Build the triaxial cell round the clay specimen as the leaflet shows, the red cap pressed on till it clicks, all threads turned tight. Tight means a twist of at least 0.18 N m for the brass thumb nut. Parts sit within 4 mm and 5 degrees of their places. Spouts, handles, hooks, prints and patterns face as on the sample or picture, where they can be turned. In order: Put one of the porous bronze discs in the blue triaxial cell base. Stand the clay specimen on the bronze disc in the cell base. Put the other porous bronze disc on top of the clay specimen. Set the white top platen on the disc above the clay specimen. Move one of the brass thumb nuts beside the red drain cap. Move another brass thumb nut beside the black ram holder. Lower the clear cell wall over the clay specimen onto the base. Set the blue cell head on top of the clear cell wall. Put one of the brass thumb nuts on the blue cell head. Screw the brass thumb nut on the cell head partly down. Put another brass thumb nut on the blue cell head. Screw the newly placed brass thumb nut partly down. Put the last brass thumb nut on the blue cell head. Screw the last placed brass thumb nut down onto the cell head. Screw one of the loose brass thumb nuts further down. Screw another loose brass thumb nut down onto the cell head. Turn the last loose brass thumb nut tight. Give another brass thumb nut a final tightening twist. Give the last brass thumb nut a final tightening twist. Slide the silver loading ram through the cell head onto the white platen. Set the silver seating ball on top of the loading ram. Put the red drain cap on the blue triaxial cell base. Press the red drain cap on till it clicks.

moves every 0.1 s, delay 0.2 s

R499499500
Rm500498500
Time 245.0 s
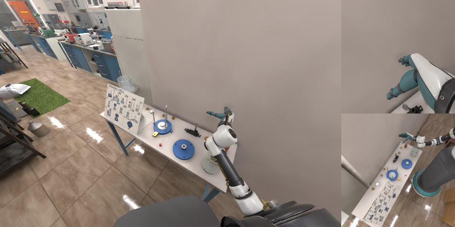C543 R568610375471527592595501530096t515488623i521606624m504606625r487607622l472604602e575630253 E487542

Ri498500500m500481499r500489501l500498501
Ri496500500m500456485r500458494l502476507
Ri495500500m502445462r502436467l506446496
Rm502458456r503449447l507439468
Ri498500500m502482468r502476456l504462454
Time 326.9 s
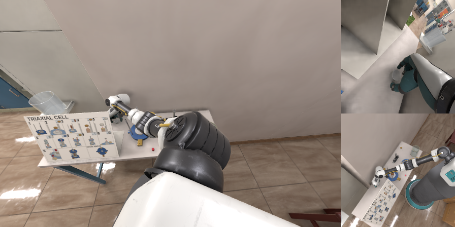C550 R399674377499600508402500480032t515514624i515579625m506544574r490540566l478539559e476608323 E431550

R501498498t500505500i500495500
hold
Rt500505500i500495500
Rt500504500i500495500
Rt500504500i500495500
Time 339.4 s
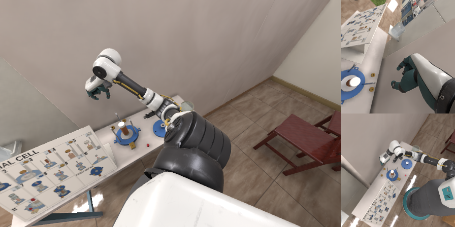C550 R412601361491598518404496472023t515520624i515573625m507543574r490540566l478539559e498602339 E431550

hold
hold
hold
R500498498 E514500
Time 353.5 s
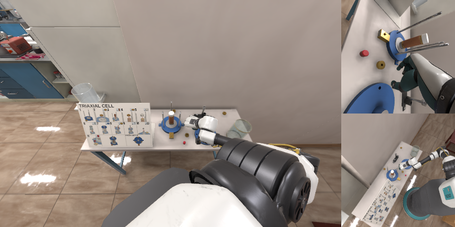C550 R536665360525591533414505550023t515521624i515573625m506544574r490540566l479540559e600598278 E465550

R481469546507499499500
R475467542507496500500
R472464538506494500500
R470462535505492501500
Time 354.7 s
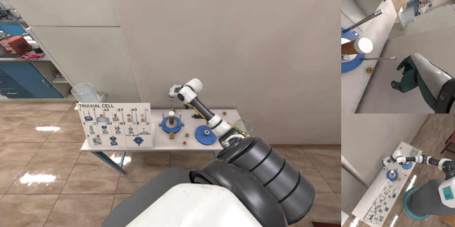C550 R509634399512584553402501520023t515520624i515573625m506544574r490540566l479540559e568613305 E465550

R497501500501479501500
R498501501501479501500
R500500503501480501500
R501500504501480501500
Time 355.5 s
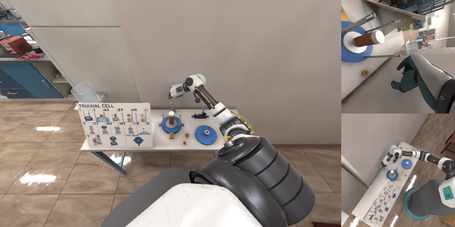C550 R506636401481583552406501465023t515520624i515573625m506544574r490540566l479540559e568605314 E465550

R502541502501486501500
R501550500
R499551498
R500546498500500499500
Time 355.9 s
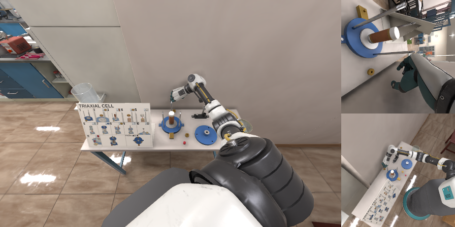C550 R507648403469583547416500446023t515520624i515573625m506544574r490540566l479540559e561604318 E465550

R500538498
R500529499
R500519499
hold
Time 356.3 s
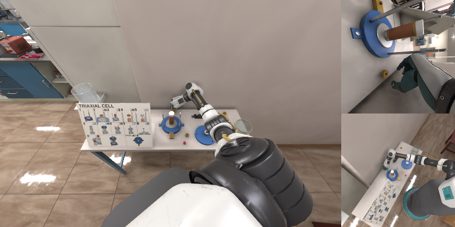C550 R507665403469583547416500445023t515520624i515573625m506544574r490540566l479540559e553608319 E465550

R500500498
hold
hold
hold
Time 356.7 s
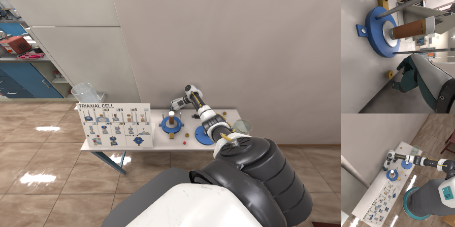C550 R507669403469583547416500445023t515520624i515573625m506544574r490540566l479540559e550608319 E465550

hold
R500497499
R501496498
hold
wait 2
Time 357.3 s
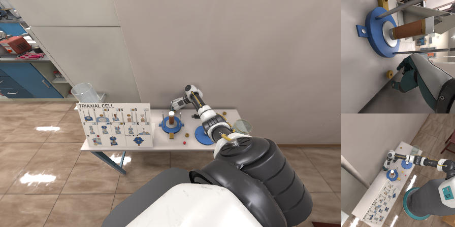C550 R507669403470583547416500446023t515520624i515573625m506544574r490540566l479540559e550608319 E465550

R499505498
R499512498500499500500
R499515498
R500511499
R500506499
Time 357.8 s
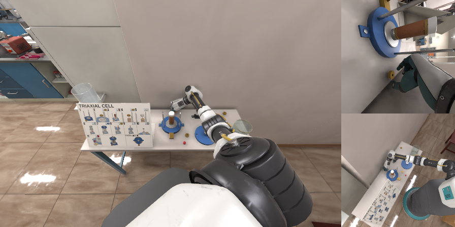C550 R507671402469583547416500445023t515520624i515573625m506544574r490540566l479540559e549608320 E465550

hold
R500498498
Rt500504500i500495500
hold
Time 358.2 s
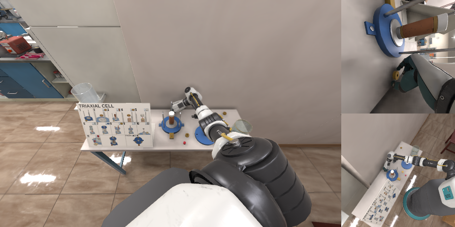C550 R507675403469583547417500445023t515520624i515573625m506544574r490540566l479540559e546607321 E465550

Rt500504500
Rt500503500i500495500
Rt500503500i500495500
Rt500503500i500495500
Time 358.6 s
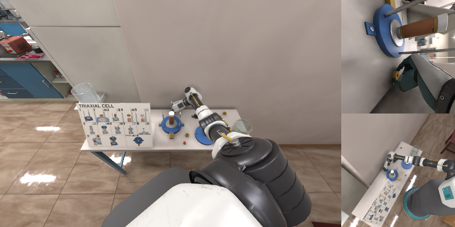C550 R507675402469583547417500445017t515524624i515569625m506544574r490540566l479540559e546607321 E465550

Rt500504500i500495500
Rt500502500i500497499
Rt500507498i501492497m500500498r500500498l500500499
Rt501512497i502488496m500500497r500500497l500500497
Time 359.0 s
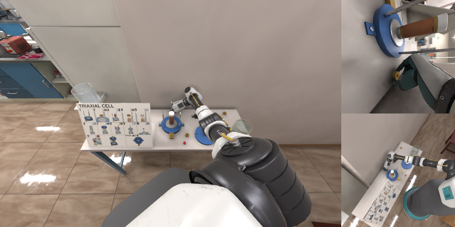C550 R507675403469583547417500445013t515526624i515565626m506544574r490540566l479540559e546607321 E465550

Rt501513497
Rt501513497m500500497r500500497
Rm500500497r500500497l501501498
Ri502488497m500500497l501501498
Rm500500497r500500497l501501498
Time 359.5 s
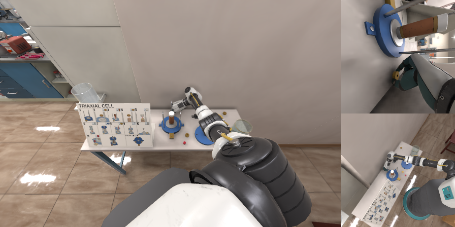C550 R507675402469583547417500445012t515527624i516563625m506544571r490540562l478540556e546607321 E465550

hold
Rm500500497r500501497l500500498
hold
R500498497m500500497r500501498l500500498
hold
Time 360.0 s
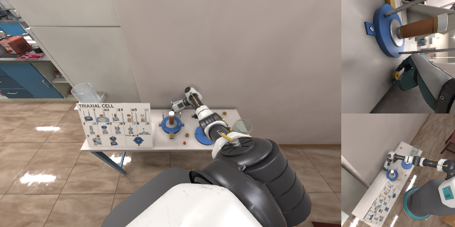C550 R507675403469583547417500445012t515527624i516563625m506544566r490540559l479541553e546607321 E465550

hold
Rm500501498r500501499l500501499
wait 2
R504488497500502500500t502513497r499501499
R511478495500504500500
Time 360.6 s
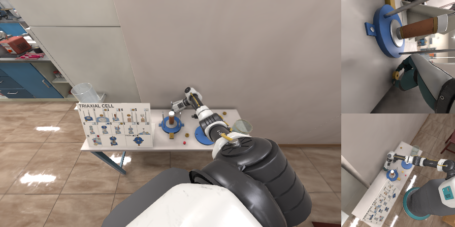C550 R507675402469583547417500445012t515527624i516563625m506545562r490542556l478542551e547607321 E465550

R524473491501509500500
R533476486501514501500
R533483481501518501500
R526489480500520501500
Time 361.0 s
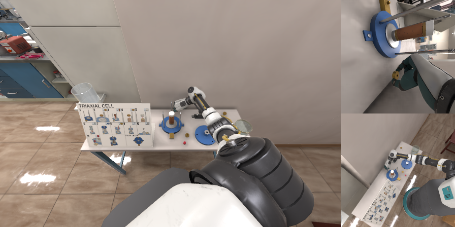C550 R514668400473583549412501452012t516527624i516563625m506545562r489542556l478542551e556609316 E465550

R517495481500520500500
R513498482500520500500
R511500482500520500500
R511501482500520500500
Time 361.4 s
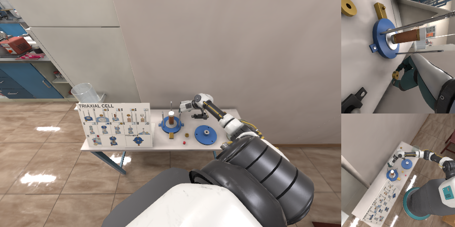C550 R523665394486583555403500476012t516527624i516563625m506545562r489542556l478542551e577607304 E465550

R510501482501520500500
R509501483501520500500
R508502482501521501500
R508502483500521501500
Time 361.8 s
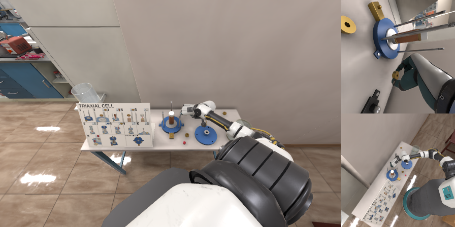C550 R528666388501582557400500502012t516527624i516563625m506545562r489542556l478542551e587605295 E465550

R508503483500520500500
R508504484500519500500
R507507486501517500500
R506509488501515500500
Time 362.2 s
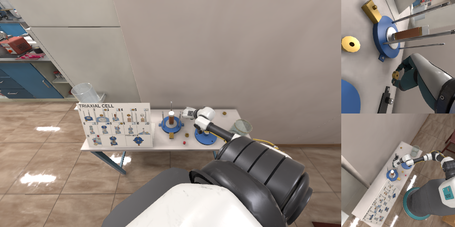C550 R532667381515583554404499528012t516527624i516563626m506545562r489542556l478542551e589608285 E465550

R504513492500511499500
R503515495500507499500
R501510498
hold
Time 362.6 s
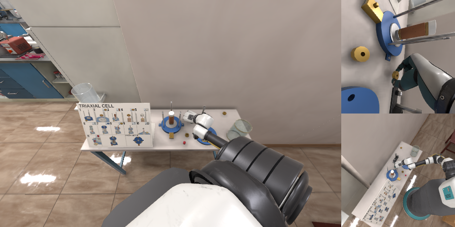C550 R535672377525582551411499545012t516527624i516563626m506545562r489542556l478542551e586614277 E465550

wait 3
R499499500
R498500501
hold
R499499501
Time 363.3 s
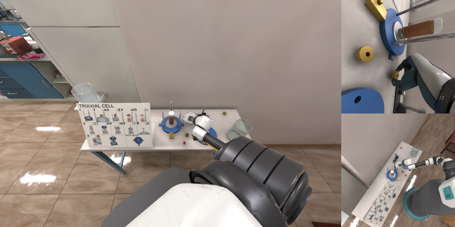C550 R536674377526582551411500546012t516527624i516563626m506545562r489542556l478542551e584616276 E465550

hold
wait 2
R499499500
R499501500
R498502499t503513496i501489496r500501500
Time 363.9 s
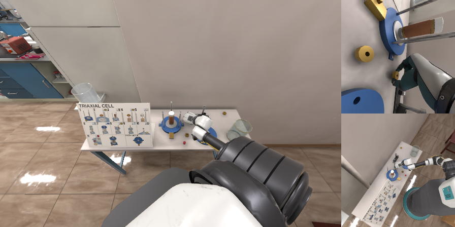C550 R536674377526582551411500546012t516527624i516563626m506545562r489542556l478542551e584616276 E465550

hold
hold
R499499500
Rt500511497
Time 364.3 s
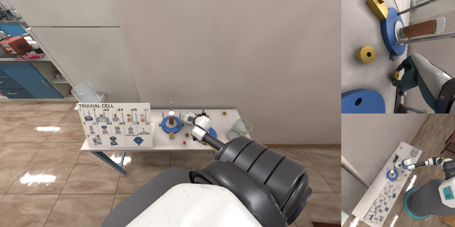C550 R535675377526582551411500546012t517528624i516564625m506545562r490543556l478542551e583617275 E465550

hold
hold
Rt500506499i500494499
Rt501500500i500501500
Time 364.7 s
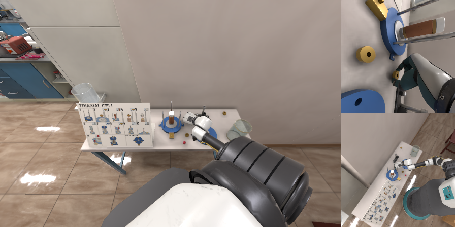C550 R535675377526582551411500546012t517528624i516564625m506545562r490543556l478542551e583617276 E465550

Rt501498500i500502500
Rt501496500i501504500
Rt500494500i500506500m500499503r500499502l500499501
Rt499494500m500499506r500500504l501497503
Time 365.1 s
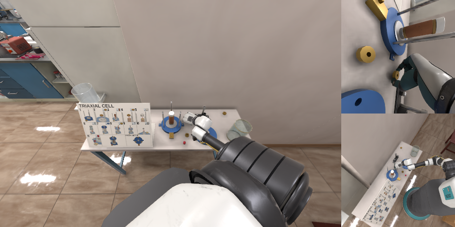C550 R535675377526582551411500546015t517526624i515566625m506545562r490543556l478542551e583617276 E465550

Rt498494500r500499505l500499504
Rt498499500m500500506r501497505l501499503
R499499500m500500506r500497504l500501504
Rr500498503l501499504
